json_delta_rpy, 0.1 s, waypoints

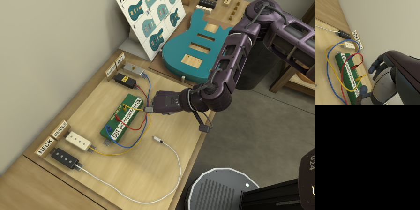R 517 -65 139, 37 -13 -92, 86 43 28, 17, tips 14 19 90, 14 61 91, 5 37 62, -8 34 55, -18 33 50. Base. Camera 414 196 656, 18 -48 -86, -93 -38 1

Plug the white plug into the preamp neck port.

{"arm": {"position": {"x": -49.5, "y": 26.6, "z": -2.5}, "rotation": {"roll": -12.6, "pitch": -3.2, "yaw": 19.9}, "grip": 0.22, "thumb": {"thumb_x": -0.4, "thumb_y": -0.8, "thumb_z": 0.1}, "index": {"index_x": 0.5, "index_y": -4.5, "index_z": 0.0}, "middle": {"middle_x": 0.0, "middle_y": 0.0, "middle_z": -0.1}, "ring": {"ring_x": 0.0, "ring_y": -0.1, "ring_z": -0.1}, "little": {"little_x": 0.6, "little_y": 0.1, "little_z": -0.6}}, "base": {"forward": 0.3, "left": 0.0, "turn_left": 0.0}}
